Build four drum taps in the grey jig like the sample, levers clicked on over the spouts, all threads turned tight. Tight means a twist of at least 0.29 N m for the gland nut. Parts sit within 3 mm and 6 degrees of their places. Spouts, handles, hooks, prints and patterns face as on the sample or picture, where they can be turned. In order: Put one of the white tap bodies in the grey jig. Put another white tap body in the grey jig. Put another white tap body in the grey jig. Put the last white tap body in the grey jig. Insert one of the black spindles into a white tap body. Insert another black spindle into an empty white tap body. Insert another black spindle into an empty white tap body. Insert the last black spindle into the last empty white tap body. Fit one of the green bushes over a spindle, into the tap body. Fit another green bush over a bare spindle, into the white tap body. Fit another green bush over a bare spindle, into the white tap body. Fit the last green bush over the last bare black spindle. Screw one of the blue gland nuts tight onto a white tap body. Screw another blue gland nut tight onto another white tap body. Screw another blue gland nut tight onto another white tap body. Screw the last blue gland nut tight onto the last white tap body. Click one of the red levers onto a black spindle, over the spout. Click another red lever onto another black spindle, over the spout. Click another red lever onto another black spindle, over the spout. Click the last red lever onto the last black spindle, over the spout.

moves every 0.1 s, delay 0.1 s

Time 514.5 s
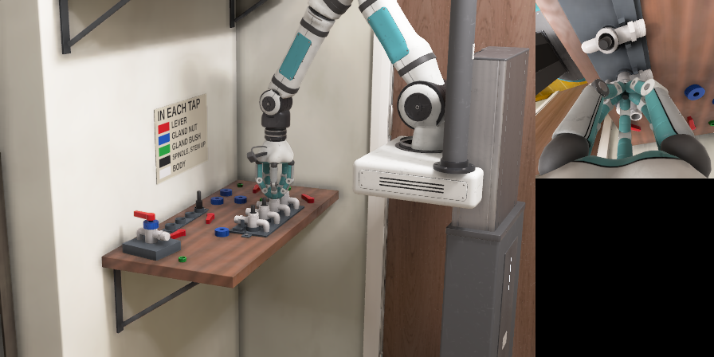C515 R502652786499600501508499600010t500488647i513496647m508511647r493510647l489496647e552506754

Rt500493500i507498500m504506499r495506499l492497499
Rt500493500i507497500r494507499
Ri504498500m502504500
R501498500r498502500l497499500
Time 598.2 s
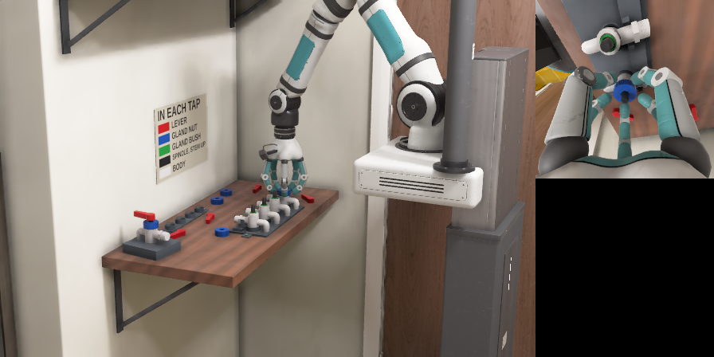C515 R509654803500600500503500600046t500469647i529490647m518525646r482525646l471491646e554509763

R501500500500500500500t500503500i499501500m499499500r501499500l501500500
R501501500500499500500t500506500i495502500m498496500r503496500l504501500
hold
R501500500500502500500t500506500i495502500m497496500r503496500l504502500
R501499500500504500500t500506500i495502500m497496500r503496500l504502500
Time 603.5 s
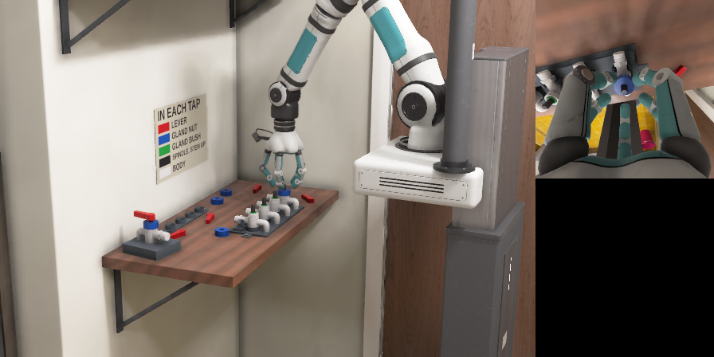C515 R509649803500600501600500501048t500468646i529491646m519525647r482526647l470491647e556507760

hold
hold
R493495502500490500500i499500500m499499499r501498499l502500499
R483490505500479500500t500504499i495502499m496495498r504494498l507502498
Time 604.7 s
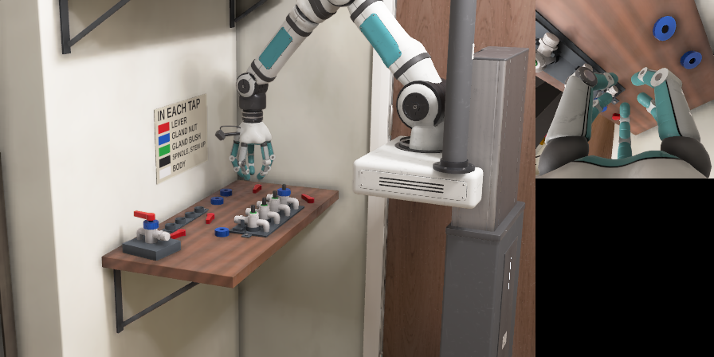C515 R485644810500600500543499590043t500470647i528491647m518524646r483524647l472491647e547513763

R475501508500457500500
R475502508500457500500
R475505508500458501500
R475507508500458501500
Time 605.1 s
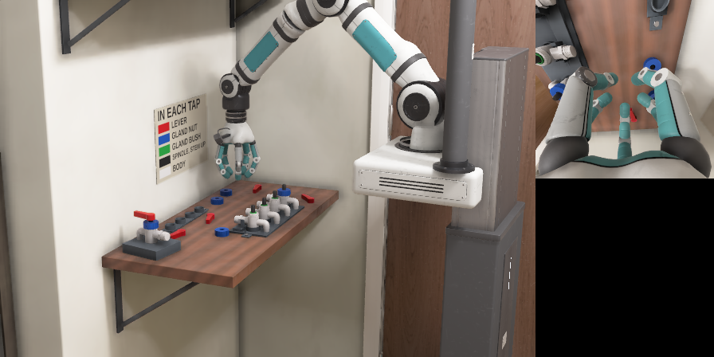C515 R474645813501600500480500598044t500470647i528491647m518524646r483524646l472491647e541520766

R477511507500458500500
R479515506500459500500
R483519505500464500500
R487520505500469500500
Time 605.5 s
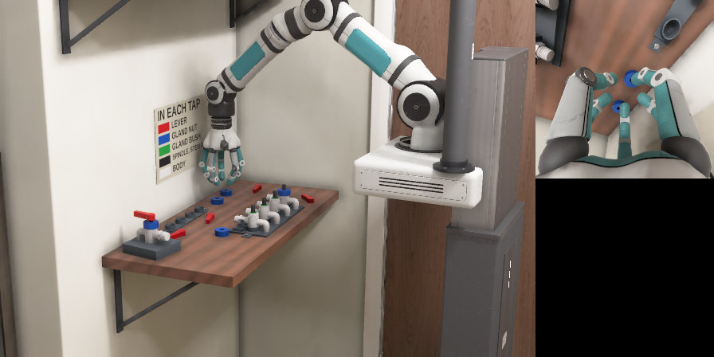C515 R464651816501600500427500569044t500470647i528491647m518524646r483524646l472491647e534529769

R493518503500476501500
R497514501500484501500
R499508500500491501500
R500503500500495500500
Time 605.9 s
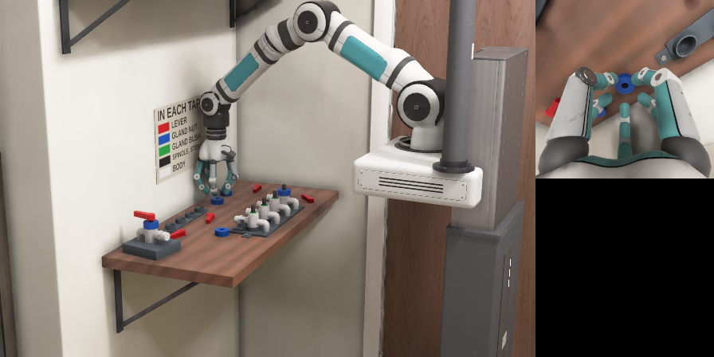C515 R460659817500600500410500543044t500470647i528491647m518524646r483524646l472491647e529536771

hold
R501500500
hold
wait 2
R502502500
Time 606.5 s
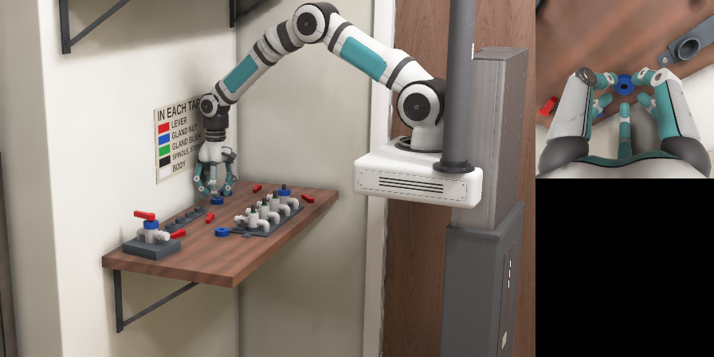C515 R460659817500600500408500540044t500470647i528491647m518524646r483524646l472491647e529537771

R502506500
R502509500
R501509500
R501508500
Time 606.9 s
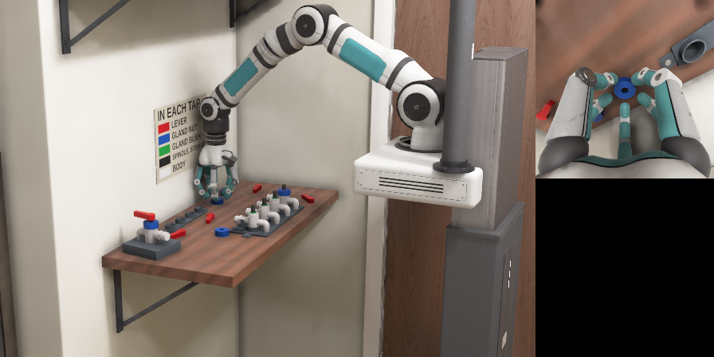C515 R460662817501600500408501540044t500470647i528491647m518524646r483524646l472491647e528538772

R501505500
R501502500
hold
hold
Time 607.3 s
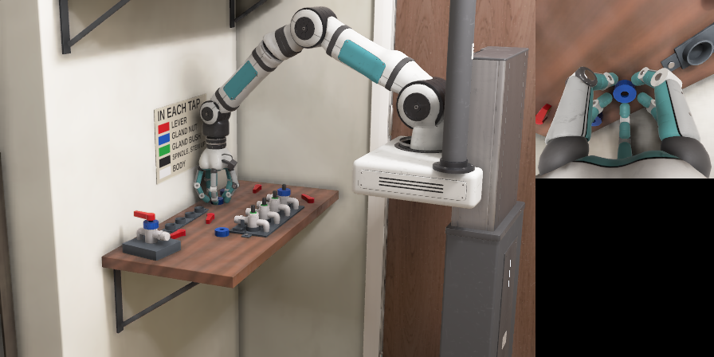C515 R460665817500600500408500540044t500470647i528491647m518524646r483524646l472491647e528539772

hold
R501500500t500504500i496501500m498498500r502497500l503501500
Rt500506500i495502500m497497500r503496500l505502500
Ri495502500m497496500
Rt500506500i495502500m497496500r503496500l505502500
Rt500506500i495502500m497496500r503496500l505502500
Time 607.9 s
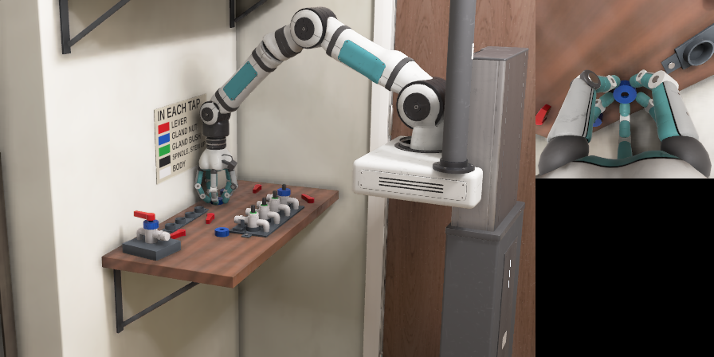C515 R460665817500600500408500540035t500475647i524492647m515521647r485521647l476492647e527540772

Rt500501500i495502500m499500500r500499500l505502500
R501498500t500504498i495501498m497496498r503496498l505501498
R501496500500498500500t500509495i488503494m493490494r507489494l512503494
R502486499500490500500t500514493i482505489m489484490r511484490l518505489
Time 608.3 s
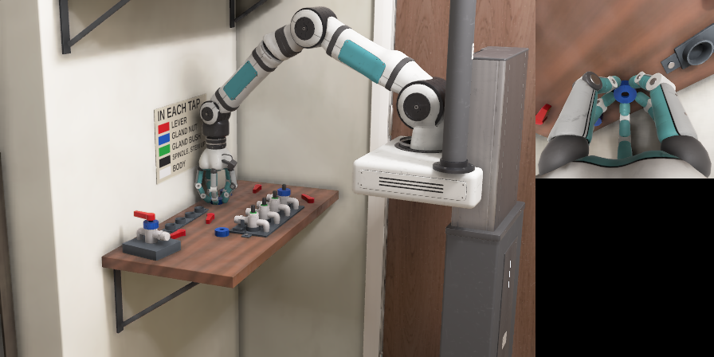C515 R460665817501600500408500540033t500477647i522493648m515520647r485521647l478493648e527540772

R504475497500480500500i482505489m488484490r512484490l518505489
R507469495500471501500t500513493
R511467493500464500500
R515470490500459500500
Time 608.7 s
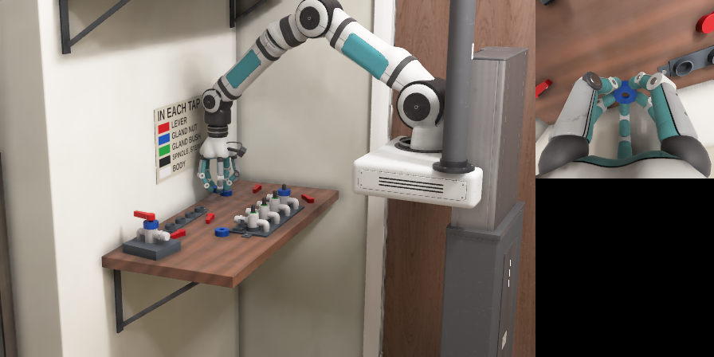C515 R462654816500600500400500507030t500478646i521494646m514519646r486519646l479493646e531533770

R517474487500457500500i483505491l517505491
R520480485500456499500
R523484484500455499500
R524490483500455499500
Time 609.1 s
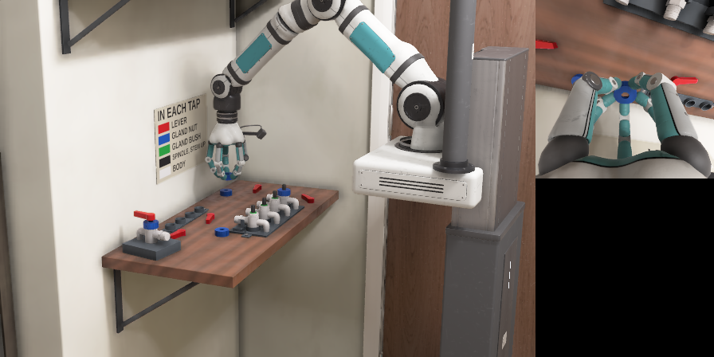C515 R470644810500600501416500446030t500478646i521494646m514519646r486519646l479493646e538522765

R524493482500455500500
R525496481499455500500
R526498482499456499500t500512494r513486490
R526499482500456499500
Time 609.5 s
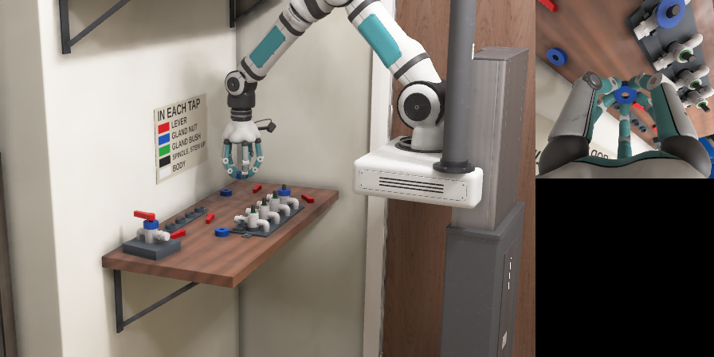C515 R480642802500600500468500405030t500478646i521494646m514519646r486519646l479493646e545514760

R526500481500455500500
R528500480500456500500
R528501480500458499500
R526503481500462499500
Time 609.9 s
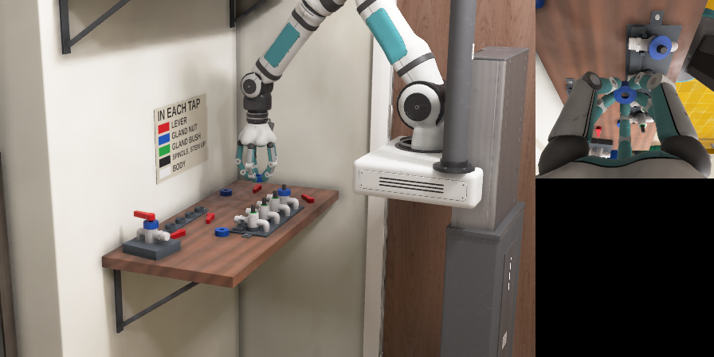C515 R491642794500600501532501405030t500478646i521494646m515519646r486520646l479494646e551508755

R524504483499467500500m487486490
R520505486499475500500
R514505490500483500500
R508504495500490500500
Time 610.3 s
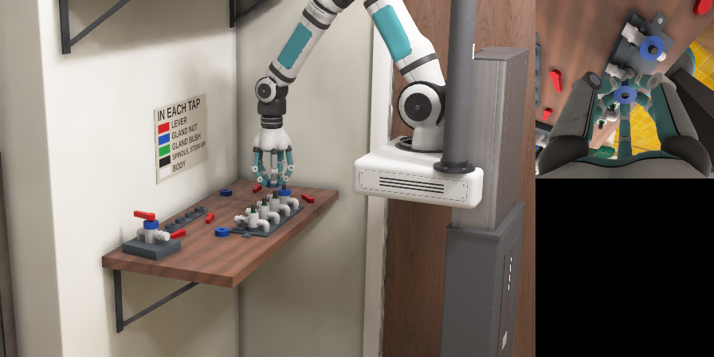C515 R500644787500600500570500428030t500478646i521494646m514519646r486520646l479494646e556504752

R505502498500495500500
R503500499500498500500
hold
hold
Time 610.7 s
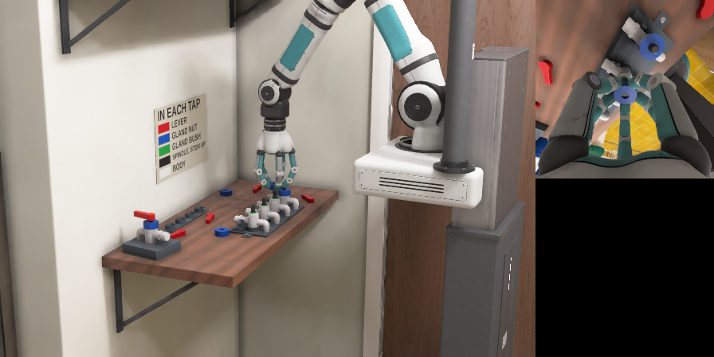C515 R502645786500600501575500434030t500478646i521494646m514519646r486520646l479494646e556504751

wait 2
R501504501
R500509502
R500511502
R501510501
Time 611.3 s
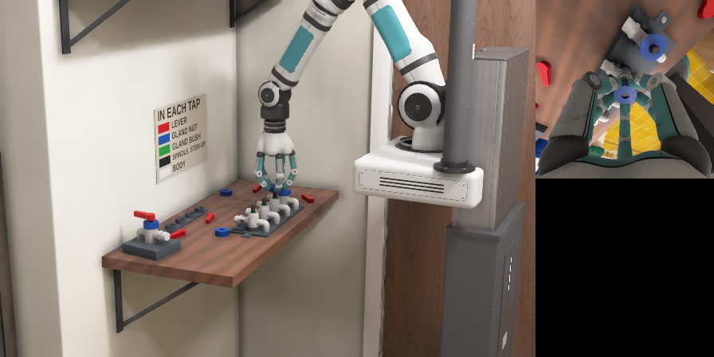C515 R502648786500600501575500434030t500478646i521494646m514519646r486520646l479494646e555505752

R502508500
R501505500
R501504500
R501504500m486487490
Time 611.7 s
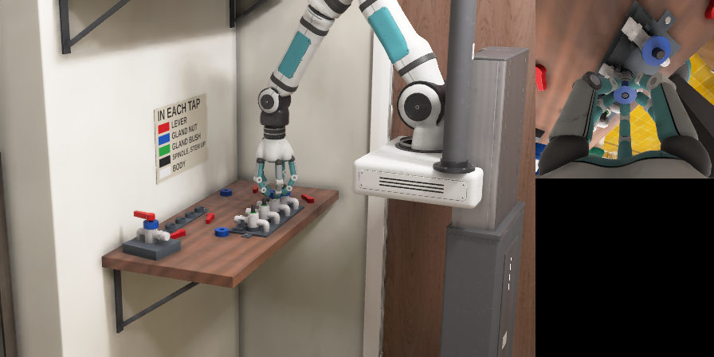C515 R502651786500600501575500434030t500478646i521494646m514519646r486520646l479494646e553506754

R501503500
R501501500
R501500500
hold
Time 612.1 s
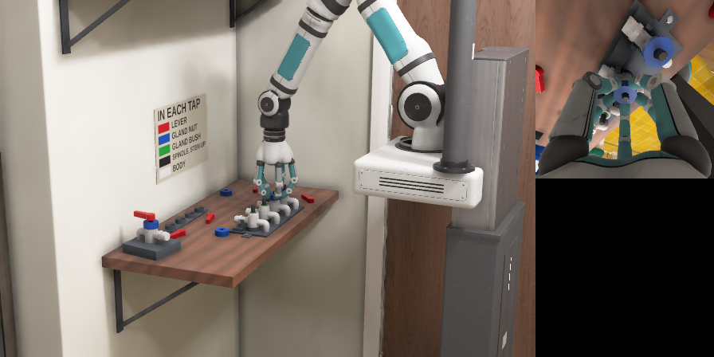C515 R502653786500600501575500434030t500478646i521494646m514520646r486519646l479493646e552507754

hold
R501500501500512500500
R501500501500526500500
R501499500500539500500
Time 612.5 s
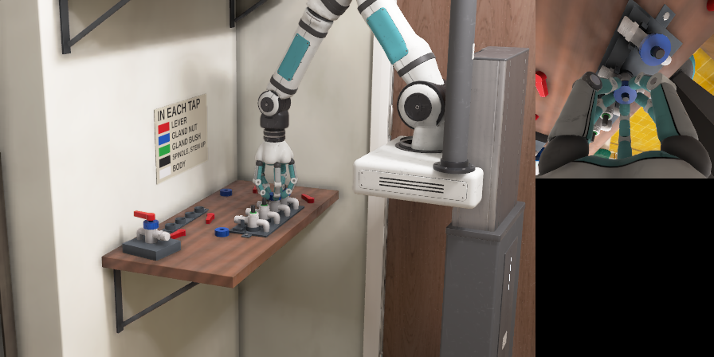C515 R502653786500600501566500425030t500478646i521494646m513520646r486519646l479493646e552507755

R501500500500548501500
R502500500500552501500i483504491m488486490r514486490
R502500500500553500500
R502500500500553500500
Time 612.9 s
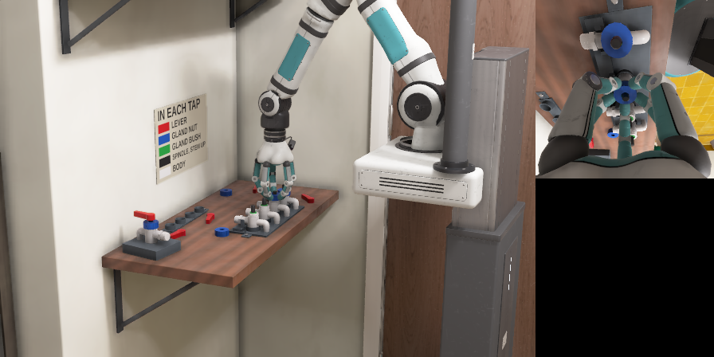C515 R502653786500600500502500400030t500478646i521493646m514519646r486520646l479494646e552507755

R502500500500553500500
R502500500500553500500
R502500500500554500500
R502500500500554500500i484507491m486487491r512485490l517503491
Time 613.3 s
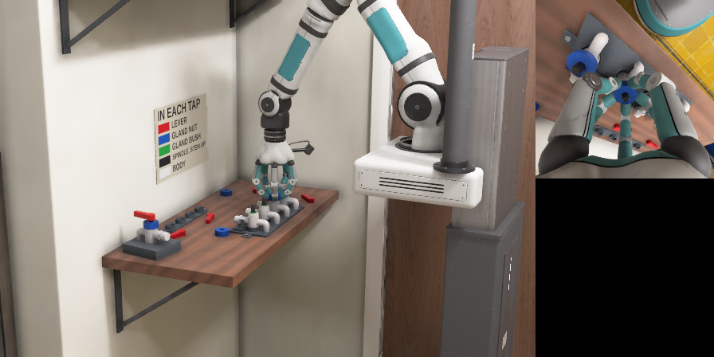C515 R502653786500600500430500429030t500478646i521492646m515519646r487520646l478495646e552507755

R502500499500553500500
R501500499500553500500
R501500499500553501500
R501500500500553501500
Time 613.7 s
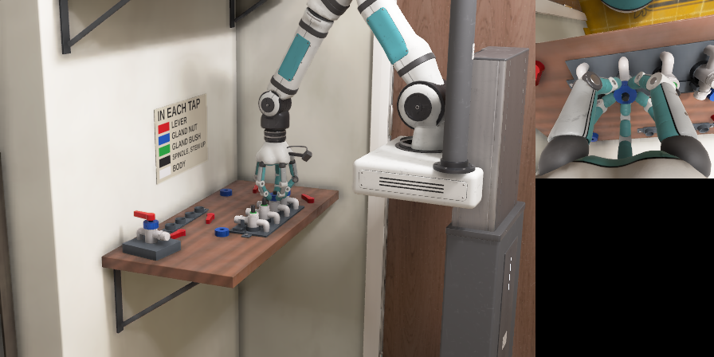C515 R502653785500600500400500500030t500478646i521493646m515519646r487520646l478494646e552507754

R501500500500553500500i484507491m485487490r511484490l518502491
R501500499500553500500
R500500500500553500500
R500500500500554500500
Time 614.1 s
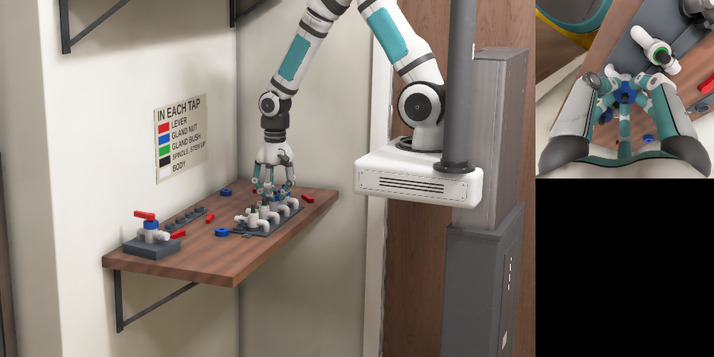C515 R502653785500600501429500571030t500478646i522494646m513520646r486519646l479493646e552507754

R500500500500554501500i483505491r513486490l517505491
R501500500500553501500
R501499501500553500500i483504491m488485490r515487490l516507491
R500500501500553500500
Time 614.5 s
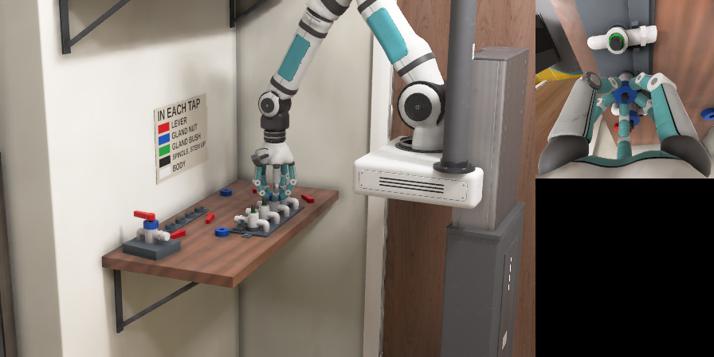C515 R502653785500600500501500600030t500478646i522495646m513520646r485519646l479492646e551507754

R500500501500553501500
R500499501500553501500
R501500501500553500500
R501500501500554500500
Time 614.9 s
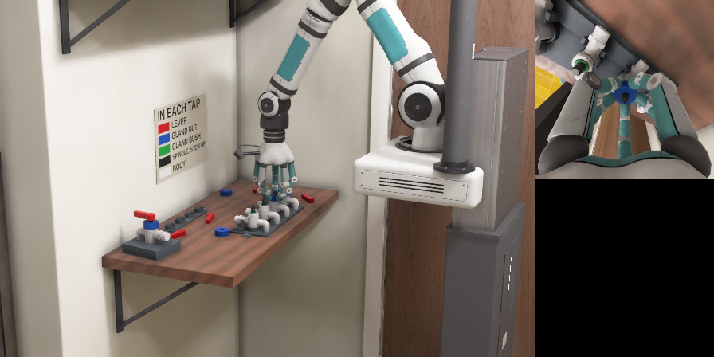C515 R501653785500600500572500569030t500478646i521493646m514519646r487520646l478494646e551507755

R501500501501554500500
R501500501501553500500r512485490l517503491
R501500501500550501500
R502500501500546501500
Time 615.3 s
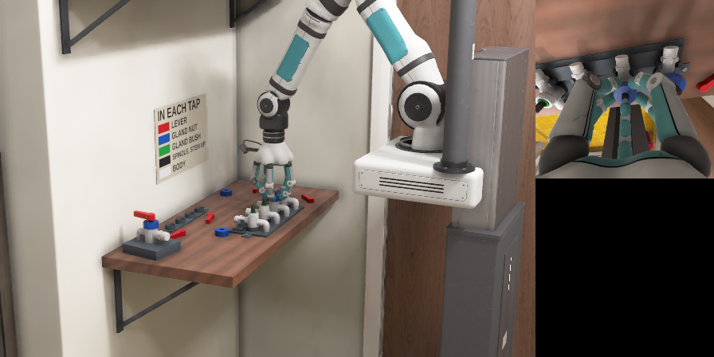C515 R501654786500600500600500498030t500478646i521493646m514519646r487520646l478494646e551507755

R502499501500532500500
R501499501500514500500
R501500501
hold
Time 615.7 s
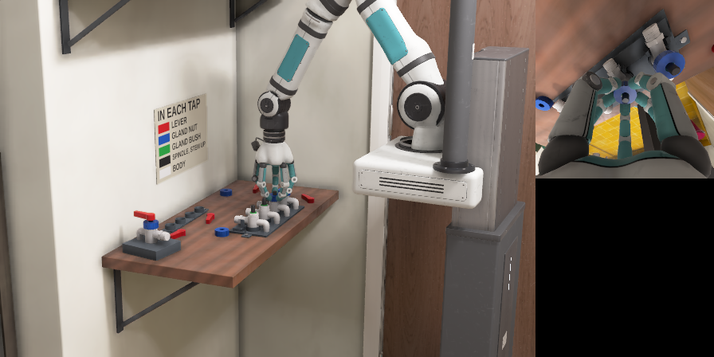C515 R501654786500600500592500461030t500478646i521493646m514519646r486520646l479494646e551507755

Rt500510495i485506492m487488491r511486491l516503492
R501499500t500505498i493503497m494494497r505494497l507502497
R502499500500501500500t500499500i500499500m501500500r501500500l500501500
R502499500i500499500m501500500r500501500l499500500
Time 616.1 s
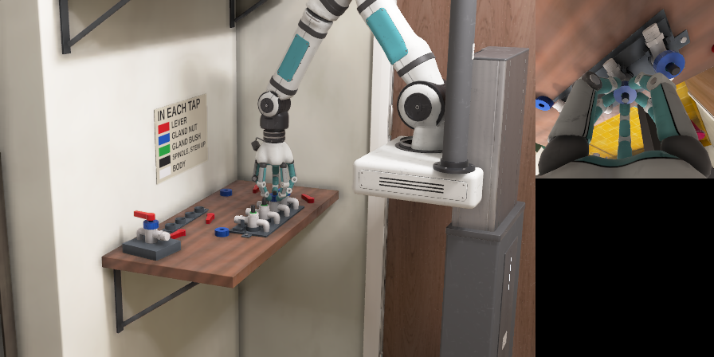C515 R501654786500600500592500461031t500478647i522494647m514520646r486520647l478493646e551507755

Ri501500500m501500500
R502499500500493500500t500500499m500501499r500501499l500500499
R502499500500481500500t500498499i502500499m500502499r499501499l499499499
R501499500500467500500t500494500i506498500m503505500r497505500l495498500
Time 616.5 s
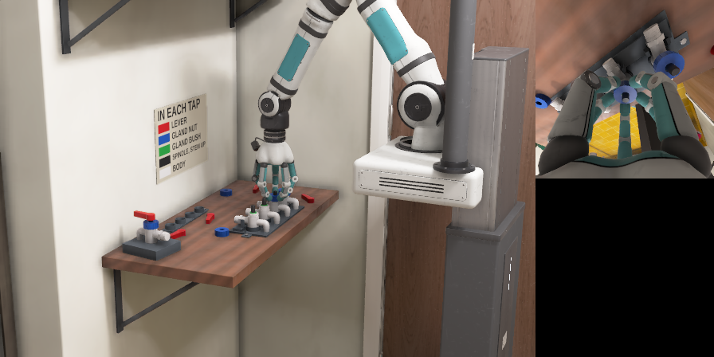C515 R502653786500600500595500467035t500476646i523493647m516521646r485521646l477493646e551507755

R501499500500455500500t500492500i507497499m503505500r496505500l493497500
R501499500500449500500t500495500i505498500r497503500l495498500
R501499500500447500500t500498500i502499500m501501500
R501499500500447500500r500499500
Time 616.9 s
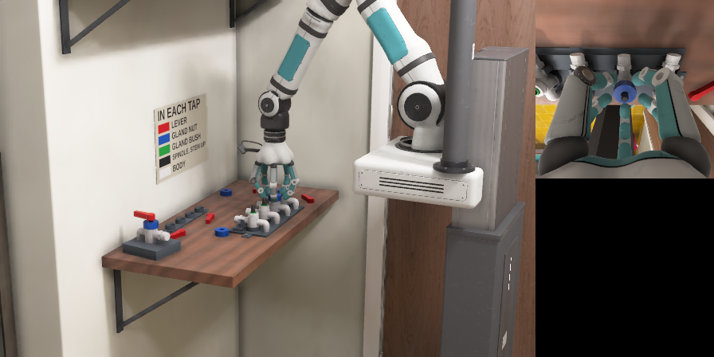C515 R502653786500600500594500533047t500469646i529491646m518525646r482526646l471491646e551507755

R501500500500447500500
R501500500500447500500
R501499500500447500500
R501499500500447500500
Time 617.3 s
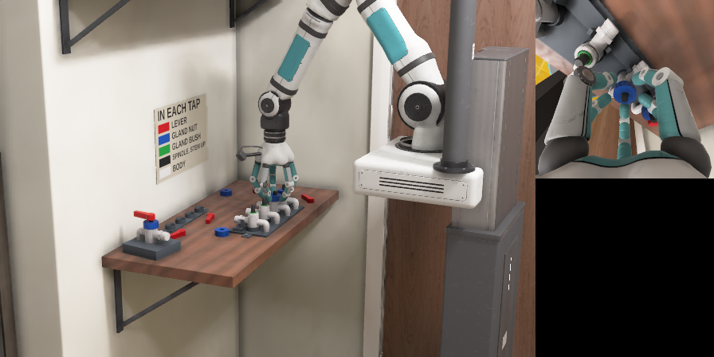C515 R502653786500600501543499590046t500469646i530491646m519525646r482525646l471491646e551507754

R501499500500447500500
R501499500500446499500
R501499500500446499500
R501500500500447500500
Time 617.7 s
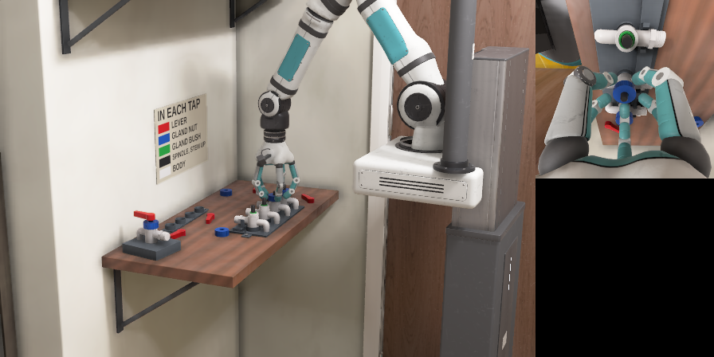C515 R502653786500600501465499594046t500469646i530491646m519525646r482525646l471491646e551507754

R501500501499447500500
R502499501500447500500
R501499500500447500500
R501499500500447500500
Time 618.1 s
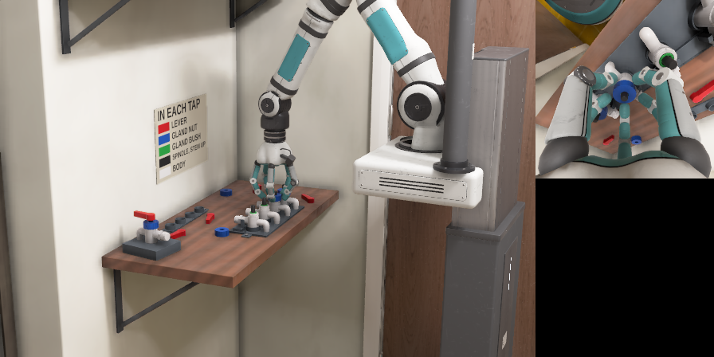C515 R502653786500600501409500541046t500469646i530491646m519525646r482525646l471491646e551507755

R501499500500447500500
R501499500500447500500
R501499500500447499500
R501499500500447499500
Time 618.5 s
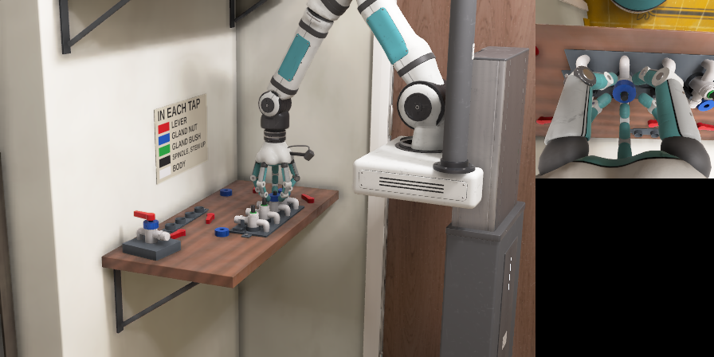C515 R502653786500600500407500464046t500469646i530491646m519525646r482525646l471491646e552507754

R501499500500447500500
R501499500500447500500
R501499501500447500500
R501500500500446500500
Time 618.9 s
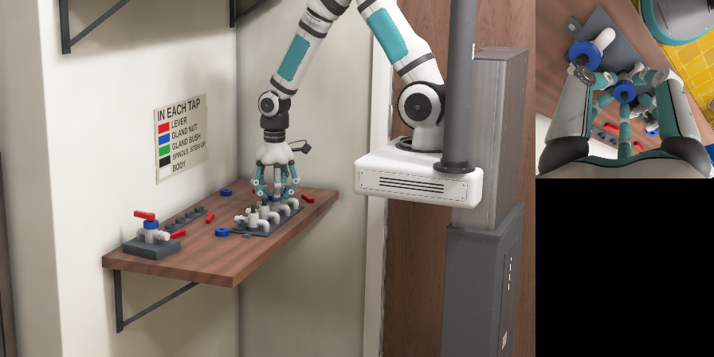C515 R502653786500600500460501408046t500469646i530491646m519525646r482525646l471491646e551507754

R501500500500446500500
R502499500500447500500
R501499500500448500500
R501499500500450500500
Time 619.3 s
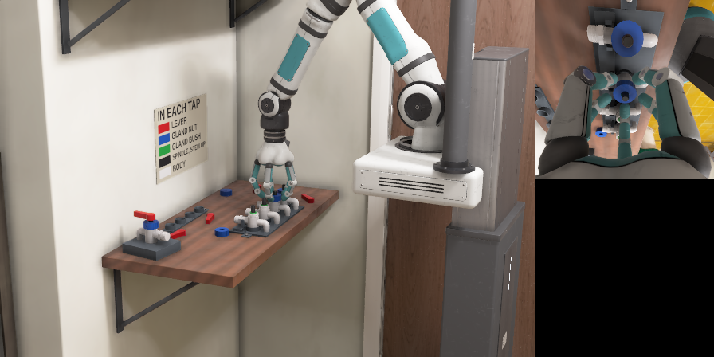C515 R502653786500600501538500407046t500469646i530491646m519525646r482525646l471491646e551507754

R501499500500460500500
R501499501500480500500
hold
hold
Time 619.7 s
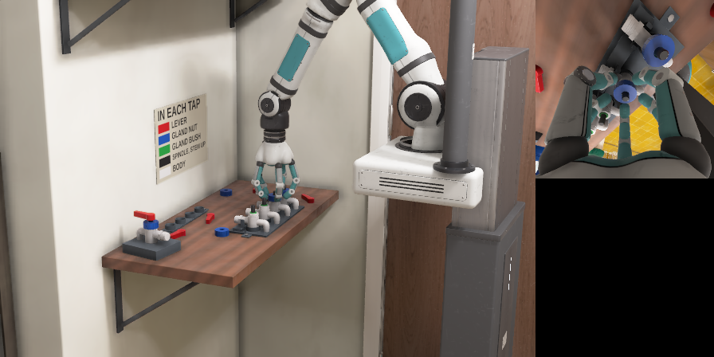C515 R502653786500600501575500434046t500469646i530491646m519525646r482525646l471491646e551507754

R501499500500500500500
R501500500500499500500t500503500i497501500m499498500r501498500l502500500
R501500500500498500500t500504500i496501500m498497500r502497500l504501500
R501500500t500504500i496501500m497497500
R501500500500501500500t500504500i495501500m497497500r503497500l504501500
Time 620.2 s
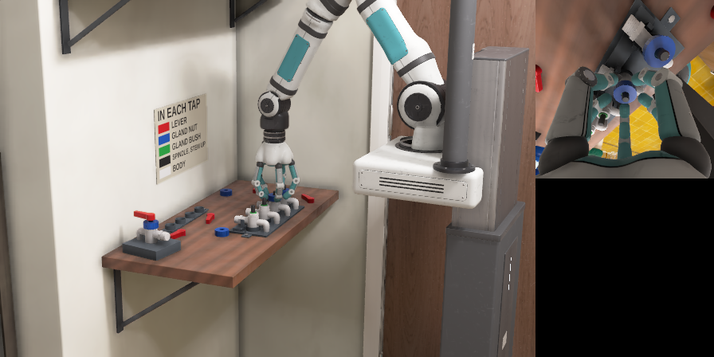C515 R502654786500600501576500435043t500471646i528491646m518524646r483523646l472491646e551507755

R502500500500503501500t500504500i496501500m497497500r503497500l504501500
R501499500500505501500t500504500i495501500m498497500r503497500
R501499500500513500500t500504500i495502500m498496500r502496500l504501500
R501500500500527500500t500499500i500500499m498496500r499500500l504502500
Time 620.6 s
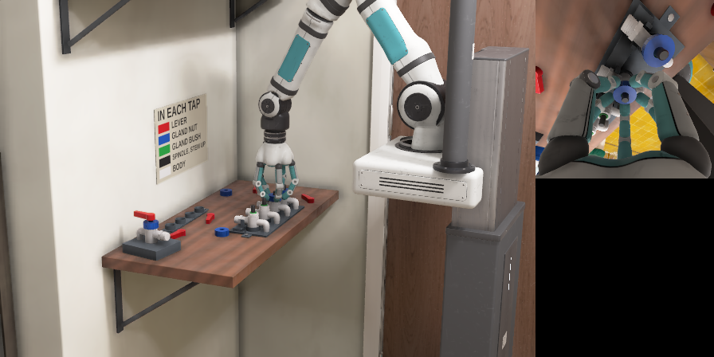C515 R502654786500600501573501432034t500476647i524492647m515521646r485521647l476492646e551507755

R501500500500540500500t500501500i498501499m500499500r500499500l500501500
R502500500500548500500t500506497i492503496m496495497r505493496l506502497
R501501500500551500500t500511495i485505493m491490493r509487493l512503493
R501501500500552501500t500514493i481507490m488486490r512484490l518504491
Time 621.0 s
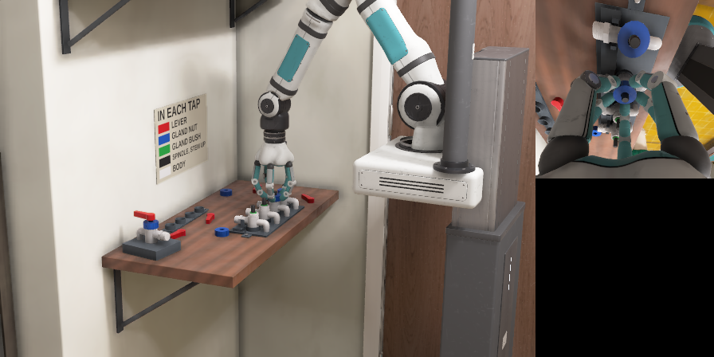C515 R502654786500600501528501404033t500476647i523492647m515519647r485520647l477493646e551507755

R501500500500552501500
R502500500500552500500l516504492
R501500500500553500500
R501500500500553500500i482505491
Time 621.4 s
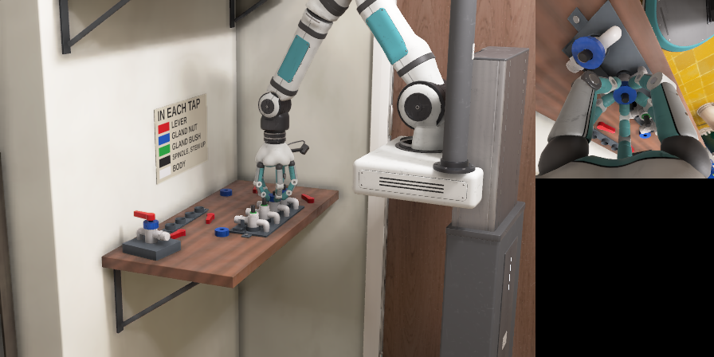C515 R502654786500600501453501412030t500478646i522493646m514518646r486519646l479493646e551507755

R501500500500552501500
R501500501500552501500
R501500501500552500500
R501500500500552500500
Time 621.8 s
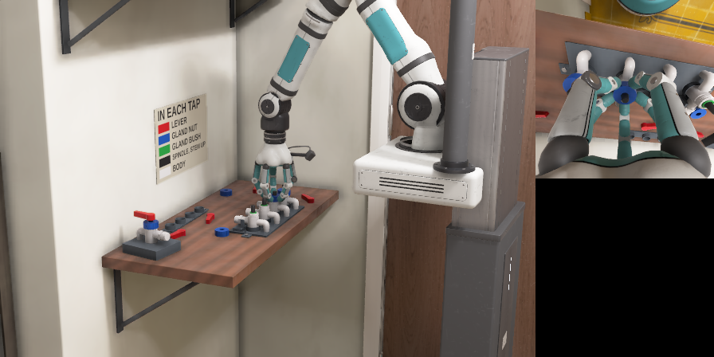C515 R502654786500600501404500470030t500478646i522493646m514518646r486519646l479493646e551508755

R501500500500552501500
R501500501500552501500
R501500501500553500500
R501500501500553500500m488488492r512487491l516503492
